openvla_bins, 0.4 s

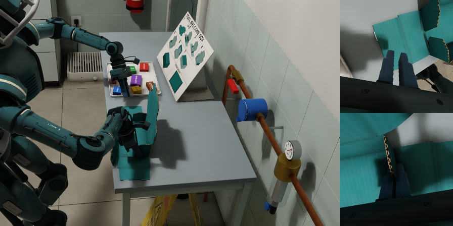R -123 159 1681, 32 71 62, 17 61 -78, 2. L -195 -84 1905, 23 96 14, -38 22 -90, 10. Base. Camera 1948, 7 -79 -60

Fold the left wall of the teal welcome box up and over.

128 128 128 128 128 128 0 126 111 145 105 46 104 0 128 128 128
